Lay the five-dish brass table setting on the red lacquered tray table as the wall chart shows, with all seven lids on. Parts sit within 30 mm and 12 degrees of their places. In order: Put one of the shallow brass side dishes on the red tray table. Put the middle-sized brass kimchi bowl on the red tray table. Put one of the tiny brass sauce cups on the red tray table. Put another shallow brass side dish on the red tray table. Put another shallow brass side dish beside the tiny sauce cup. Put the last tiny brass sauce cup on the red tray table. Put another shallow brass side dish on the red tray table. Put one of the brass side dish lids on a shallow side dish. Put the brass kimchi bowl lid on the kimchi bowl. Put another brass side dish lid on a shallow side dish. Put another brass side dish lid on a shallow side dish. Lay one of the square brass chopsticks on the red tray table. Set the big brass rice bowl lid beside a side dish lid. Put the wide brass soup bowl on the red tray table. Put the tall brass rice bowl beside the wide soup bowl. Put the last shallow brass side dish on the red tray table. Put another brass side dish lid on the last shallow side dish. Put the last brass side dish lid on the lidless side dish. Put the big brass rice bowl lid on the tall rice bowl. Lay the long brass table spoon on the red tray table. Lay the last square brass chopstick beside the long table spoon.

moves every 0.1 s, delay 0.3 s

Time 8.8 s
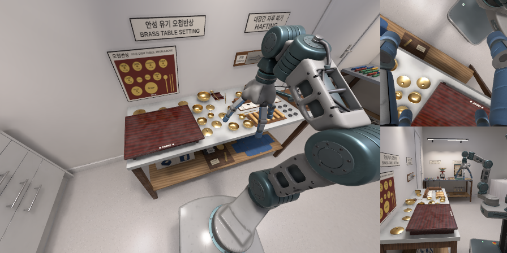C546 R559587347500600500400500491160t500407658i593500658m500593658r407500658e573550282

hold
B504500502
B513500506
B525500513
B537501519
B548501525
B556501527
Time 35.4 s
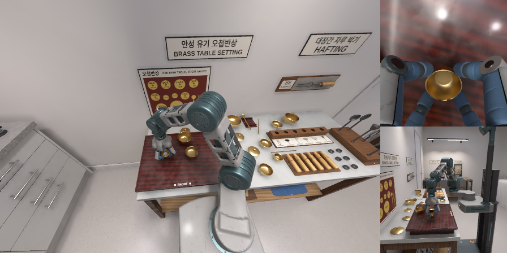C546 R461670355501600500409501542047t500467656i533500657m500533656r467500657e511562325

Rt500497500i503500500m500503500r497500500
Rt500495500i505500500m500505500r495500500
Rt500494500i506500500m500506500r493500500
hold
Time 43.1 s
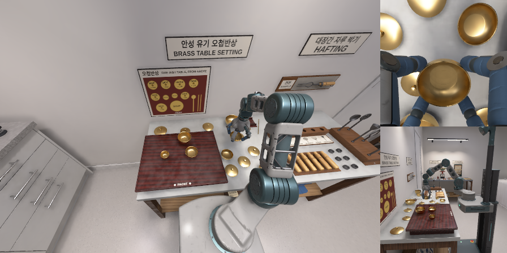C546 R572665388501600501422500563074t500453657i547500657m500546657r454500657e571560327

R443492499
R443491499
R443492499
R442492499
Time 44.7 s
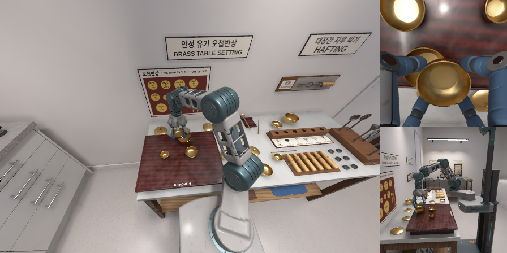C546 R475655386500600499421501562074t500453657i547500657m500546657r454500657e520564336

R487532500
R498535500
R501528500
R501516500t500505499i492500498m500492498r508500498
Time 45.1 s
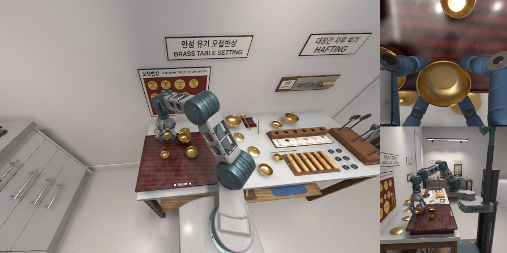C546 R462664386500600500421501562074t500453657i547500657m500546657r454500657e509570340

R501507500t500501500i500500499m500501500r501500500
Rt500498500i502500500m500502500r498500500
Rt500496500i504500500m500504500r496500500
Rt500492500i507500500m500508500r492500500
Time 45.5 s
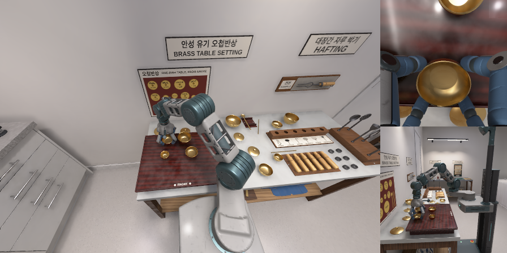C546 R462672386500600500421500562075t500453657i547500657m500547657r453500657e507573341

Ri507500500m500508500r492500500
R500500500m500505500
Rr497500500
hold
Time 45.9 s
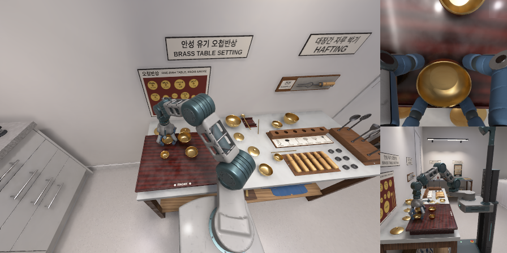C546 R462672386500600500421500562088t500446657i553500657m500553657r447500657e507573341

Rt500500501i500500501
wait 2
R500489500
R502477499e508492494
R510465497e516486490
R521460494t500498500i502500500m500502501r498500501e525481486
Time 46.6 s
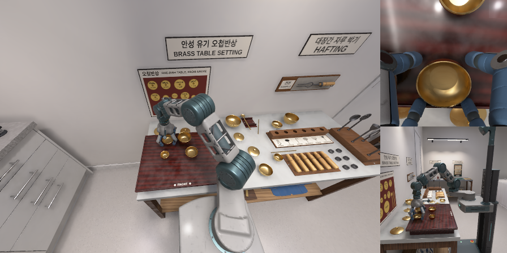C546 R462671386500600500421500562091t500445658i555500658m500555657r444500657e508572341

R535467490
R547478486m500502500
R553488484
R554494484499501499500
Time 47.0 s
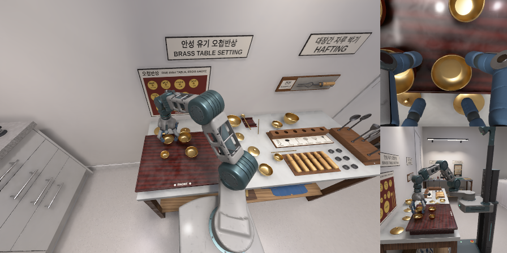C546 R470656383500600500421499562094t500444658i556500658m500557658r443500658e518565335

R554498484
R555501484500501500500
R555502484500501500500
R555504484
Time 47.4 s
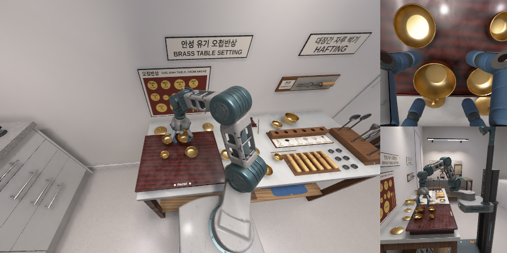C546 R492653377500600500422500562095t500443658i557500658m500557657r442500658e535557327

R554505484499501499500
R554506483
R554507484
R553508484500501500500
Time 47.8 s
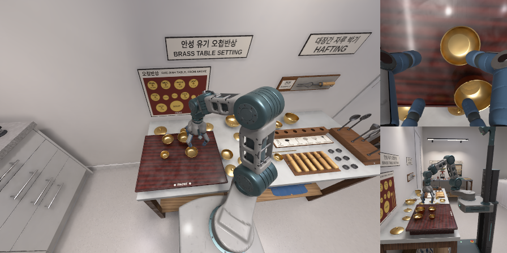C546 R515655370500600500423500563095t500443658i557500658m500557657r442500658e549553317

R553508484
R553508484
R554510484499501499500
R553510484
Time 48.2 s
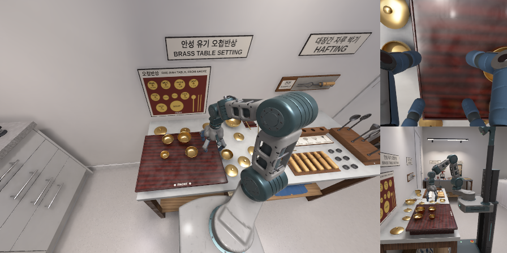C546 R538658363500600501423499564095t500443658i557500658m500557657r442500658e561551308

R553511484500501500500
R553511484500501500500
R553512484
R552512485500501499500e520503492
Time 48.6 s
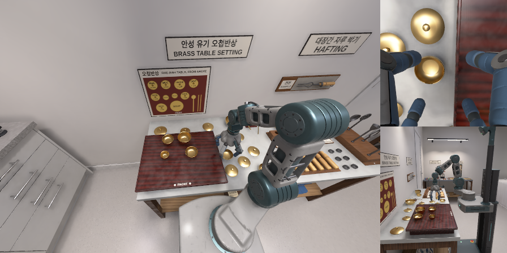C546 R560662356500600500424500565095t500443658i557500658m500557657r442500658e570551302

R553512484e521504493
R553512484500501500500e521505495
R552514485500501500500
R552515485
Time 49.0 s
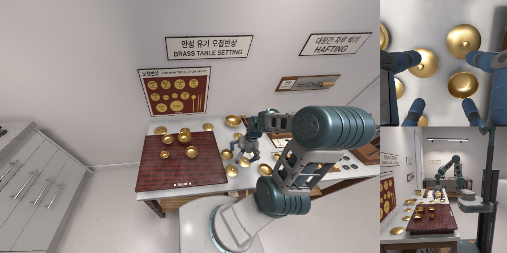C546 R583667350500600500424500566095t500443658i557500658m500557657r442500658e578552298

R552515484
R550515485500501499500
R542514488
R531512491
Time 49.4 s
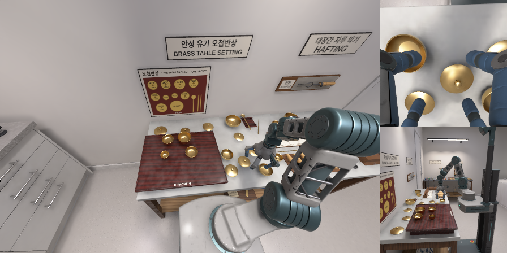C546 R605673343499600500425500566095t500443658i557500658m500557657r442500658e588555298

R516507494
hold
R500500500
hold
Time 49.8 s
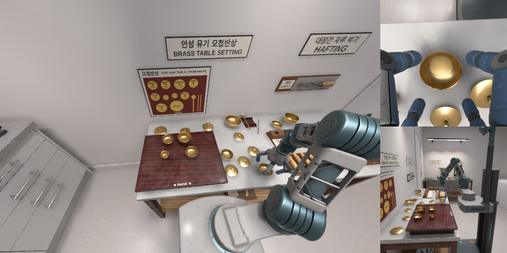C546 R618678339500600500425500567095t500443658i557500658m500557657r442500658e595558299

hold
hold
R500508501
R500516502
R500519502
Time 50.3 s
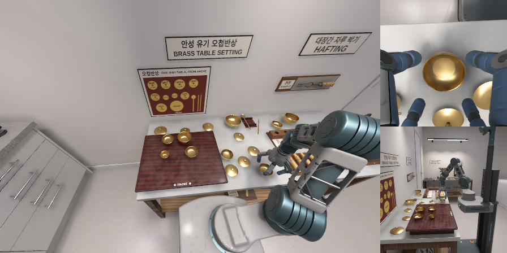C546 R618678339500600500425500567095t500443658i557500658m500557657r442500658e595558299

R500518501t500506500i494500500m500494500r506500500
R500514500t500501500i498500500m500498500r502500500
R500511500t500505499i492500499m500492499r508500499
Rt500505500i495500500m500495500r505500500
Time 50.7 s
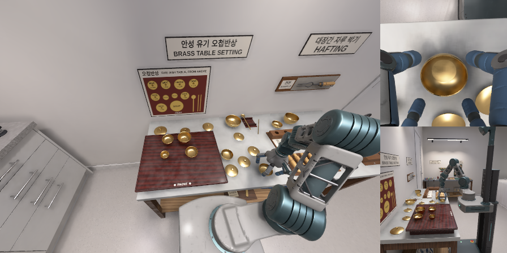C546 R618684340500600500425500567095t500443658i557500658m500557657r442500658e598561304

Rt500505500i495500500m500495500r505500500
Rt500505500i495500500m500495500r505500500
Rt500502500m500497500
Rt500507499i489500498m500490499r511500498
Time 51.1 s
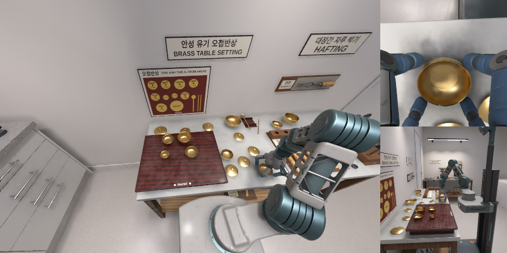C546 R618688340500600500426500567082t500449657i550500657m500551657r449500658e599562306

Rt500510497i484500496m500485496r516500496
Rt500511497i483500496m500483496r517500496
Rt500509498i485500497m500486497r514500497
Rt500507498i487500497m500488497r512500497
R496495500t500507499i488500498m500489498
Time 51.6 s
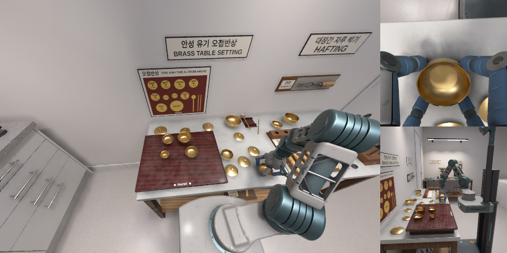C546 R618688340500600500425500567073t500454657i546500657m500545657r454500657e599562306

R491486501t500506499r511500498
R479477502m500490498
R465472503
R454473504i489500498r510500498
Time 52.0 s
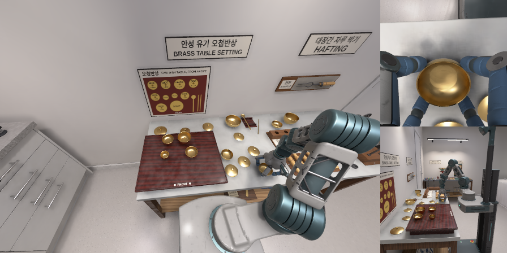C546 R617686340500600500425500567073t500454657i546500657m500546657r454500657e597561305

R449475505t500506499m500491498
R447478505500499501500i490500498
R446481505t500505499r509500498e481493484
R446482505e486497485
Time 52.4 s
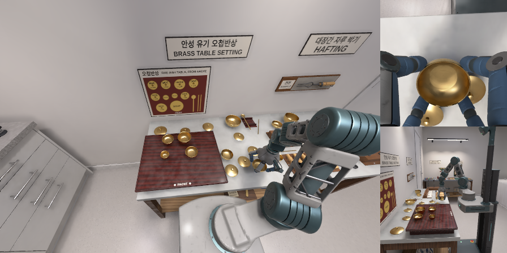C546 R599675341501600500426501567073t500454657i546500657m500546657r454500657e585553298

R446483504e487498490
R445484505499499500500e486497495
R444486506
R444486506500499501500
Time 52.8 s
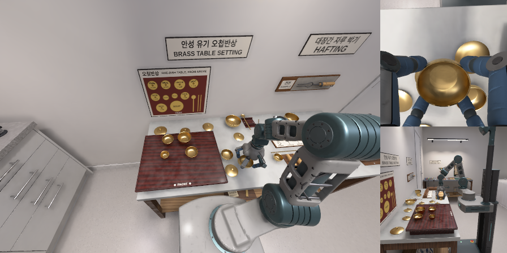C546 R577667343500600500425500566073t500454657i546500657m500546657r454500657e577551292

R444487506
R444488506500499501500
R444489506
R444490505500499500500
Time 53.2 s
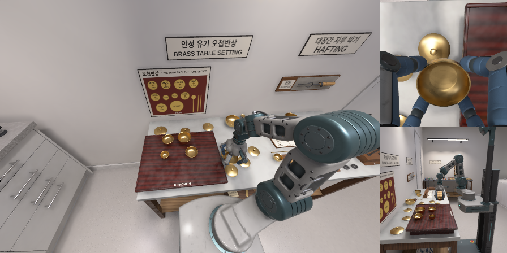C546 R553661346501600500424500565073t500454657i546500657m500546657r454500657e572550293

R444490505500498500500
R444491505
R443492505500499501500
R443493505
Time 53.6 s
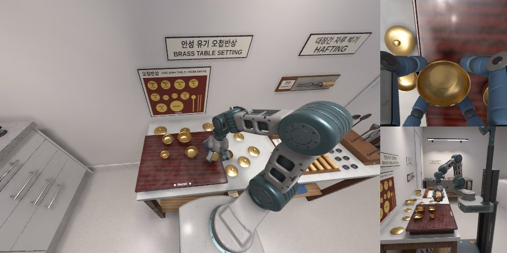C546 R530657348501600500423501564073t500454657i546500657m500546657r454500657e564550300

R443493505500499501500
R443495505
R443496505
R443497505500499500500
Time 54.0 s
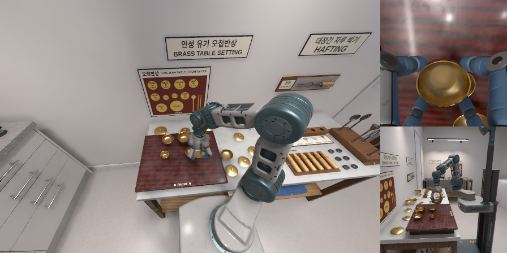C546 R506654350500600500423500563073t500454657i546500657m500546657r454500657e551552308

R443498505
R443500506501499501500
R443502506501499501500
R444505505
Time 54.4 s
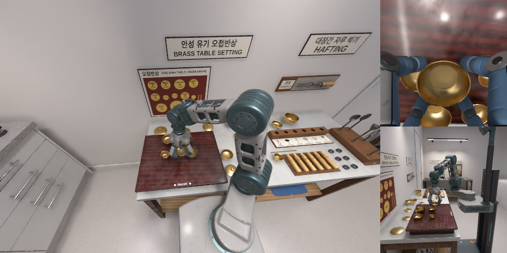C546 R482653352501600499422501562073t500454657i546500657m500546657r454500657e535555316

R444508505e456519513
R446514505500499501500e456522513
R448520504e456524512
R456527504
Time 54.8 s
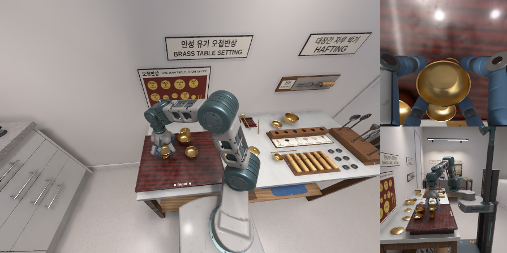C546 R458654354501600500421501562073t500454657i546500657m500546657r454500657e516561323

R470533503
R485531502
R495522501
R499513500t500503500i495500499m500495499r505500499
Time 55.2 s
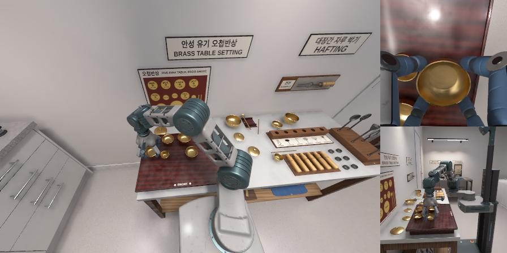C546 R440665355501600499421501561073t500454657i546500657m500546657r454500657e499571327

R501506500t500501500i501500500m500501500r501500500
Rt500498500i502500500m500502500r498500500
Rt500496500i504500500m500504500r496500500
Rt500491500i508500500m500509500r491500500
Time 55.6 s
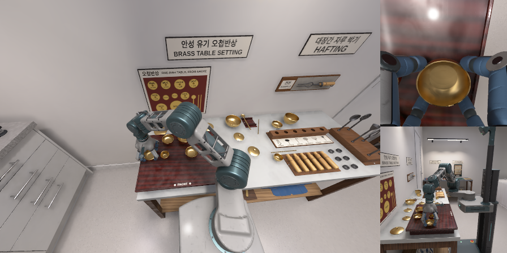C546 R438672356500600500421500561074t500453657i547500657m500546657r454500657e496574328

Rt500493500i508500500
R500500500i506500500m500506500
Ri502500500
hold
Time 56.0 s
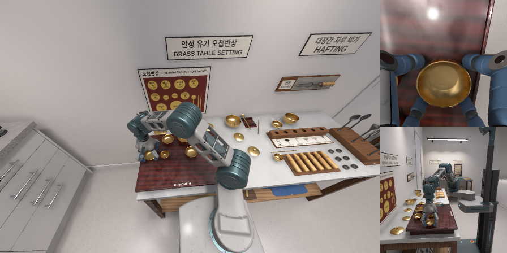C546 R438672356500600500421500561089t500446657i553500657m500553657r447500657e496574328

hold
R500489500
R502478500
R512472500
R524473501501500500500t500506500i494500500m500494500r506500500
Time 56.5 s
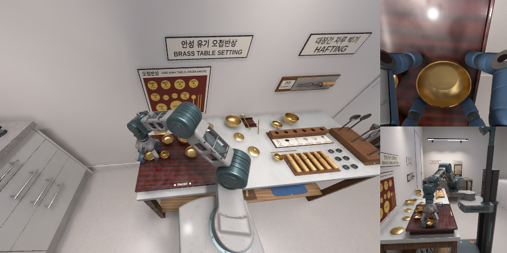C546 R438671356500600500421500561092t500445657i555500657m500555657r445500657e496573328

R539479501501501500500t500501500i498500500m500498500r502500500
R550487501501502499500t500505500i492500499m500492499r508500499
R555493501501503499500t500505500i495500500m500495500r505500500
R556496501t500505500i495500500
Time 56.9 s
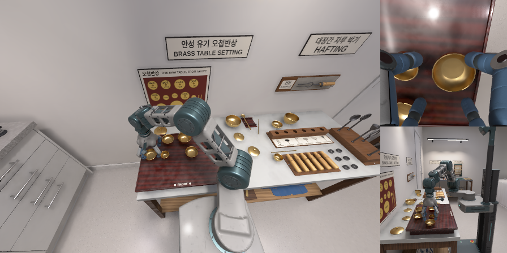C546 R447660356499600501421499562086t500448657i553500657m500553657r448500657e506566325

R556498501500502500500t500504501i496500501m500496501r504500501
R556500501501502500500t500501500i498500500m500498500r502500500
R556501501501502499500t500506499i491500498m500491498r509500498
R556501501501502499500t500503499i496500499m500497499r503500499
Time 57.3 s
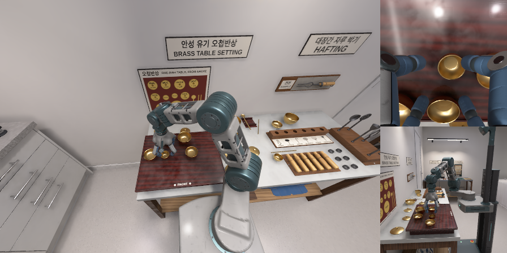C546 R471658357499600502423498564076t500452657i547500657m500548657r453500657e524559321

R556502501500503499500t500506499i491500498m500491498r509500498
R556503501500503499500t500499501i503500501m500502501r498500501
R555504501501502500500
R555504501501502500500
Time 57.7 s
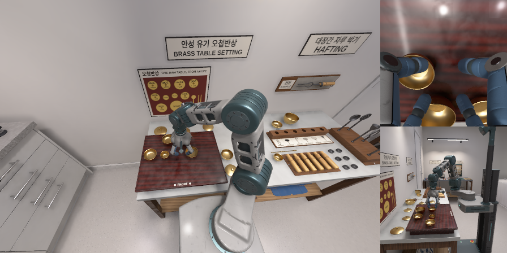C546 R494659357500600504425497567066t500457657i541500656m500542656r458500656e540554316

R556504501501502499500
R556504501501502499500
R555504501501503500500
R555504501501503500500
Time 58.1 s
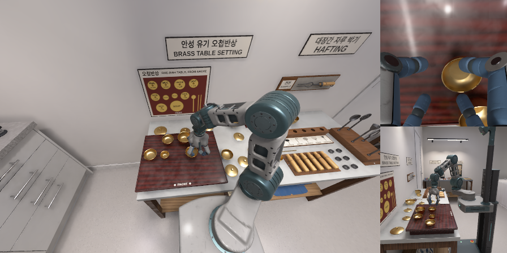C546 R517661358500600505427496569069t500456658i544500657m500544657r456500657e554552310

R556505501
R555505501501502499500e522502488
R555506501501503499500
R556506501
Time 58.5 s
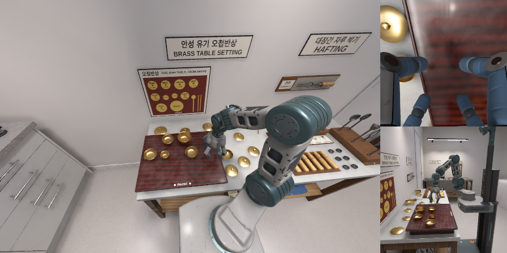C546 R541663358500600507430495571069t500456658i545500657m500544657r456500657e564551304

R555506502501502500500
R555506501501503500500
R556506501502503500500
R555506501502502499500
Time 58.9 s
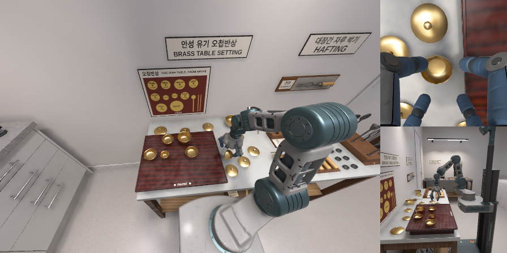C546 R564665358500600508432495573069t500456658i545500657m500544657r456500657e573552300

R555507501501502499500
R555507501501502499500
R555508501501503500500
R555507501502503500500
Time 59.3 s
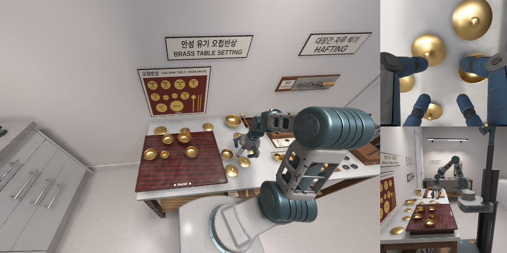C546 R587668359501600510434493575069t500456658i545500657m500544657r456500657e580554301

R555507501
R555508501501502499500e527514503
R555509501501503499500
R555509501502503499500
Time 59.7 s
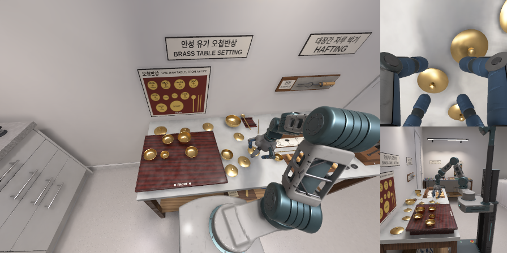C546 R611671360501599511437492577069t500456658i545500657m500544657r456500657e591557303

R554509502
R552510502501502500500
R544509501501502500500
R533508500501502499500
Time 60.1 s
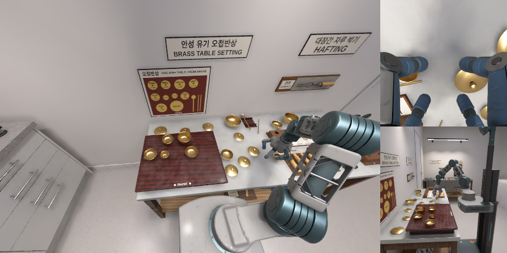C546 R634675360502599512439491579069t500456658i545500657m500544657r456500657e603564305

R517505501
hold
R500500500
hold
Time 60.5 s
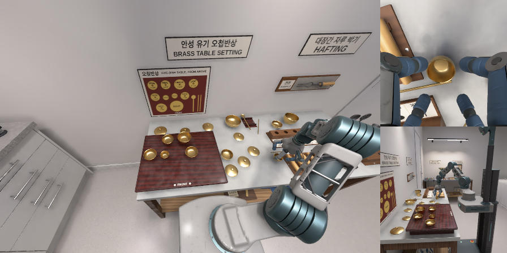C546 R648678360502599513441490580070t500456658i545500657m500544657r456500657e611570307

hold
R499508501
R499515501
R500519500
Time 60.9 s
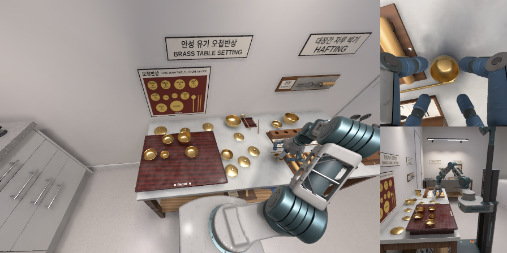C546 R648678360502599513441490580069t500456658i545500657m500544657r456500657e611570307

R500518499t500506500i494500500m500495500r505500500
R500515500t500512500i488500500m500489500r511500500
R500511500t500508500i492500500m500492500r508500500
R500505500t500504499i494500499m500495499r506500499
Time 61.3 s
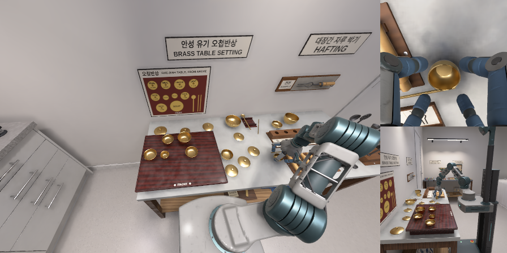C546 R648685360502599513441490580068t500456658i544500657m500543657r457500657e612573310

Rt500506498i490500497m500490497r511500497
Rt500510496i484500494m500484494r516500494
R500500500
Rm500486495
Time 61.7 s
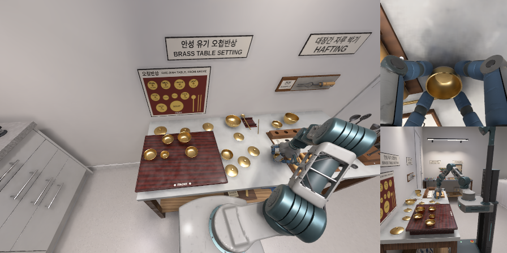C546 R648688360502599513441490580051t500465657i535500657m500535657r465500657e613575311

hold
hold
R490496500
R478491500500499500500
R462486501500498500500
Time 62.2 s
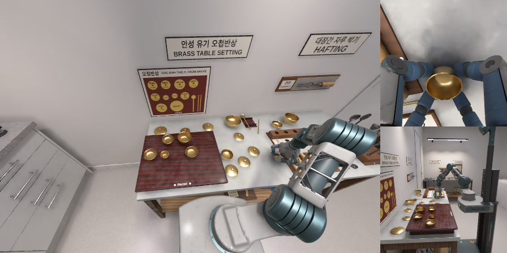C546 R648688360502599513441490580048t500467656i534500656m500534656r467500656e613575311

R452484500500498500500
R447484500500497500500
R446485499e471482490
R445485500500497501500
